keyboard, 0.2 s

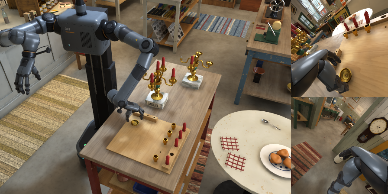R -569 781 1056, 0 100 0, -26 0 -96, 96, tips 17 -13 122, 29 106 123, 6 107 125, -18 107 121. L -69 1146 1192, 3 100 0, -95 3 -30, 70, tips 17 -4 124, 27 -89 125, 6 -90 125, -13 -40 67. Base. Camera 1205, 0 63 78, 100 0 0

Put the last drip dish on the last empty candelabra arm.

L> f12
